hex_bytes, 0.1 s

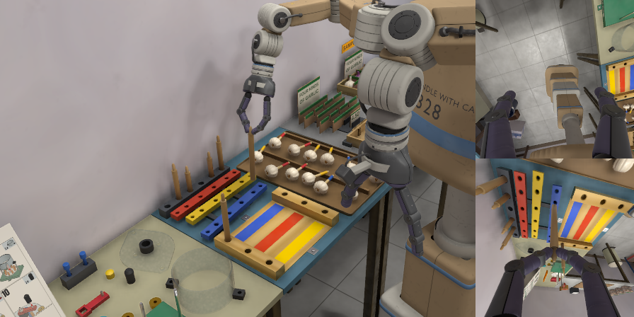R -22 755 1310, -25 89 -39, 86 1 -52, 3, tips 0 -11 145, 0 9 146. L 178 564 660, 0 100 0, -56 0 83, 126, tips 0 75 146, 0 -74 147. Base. Camera 994, -4 54 84, 100 8 0

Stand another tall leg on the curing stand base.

82890780D789802720FFF800800800800800800800800800800800800000800800800800800800800800800
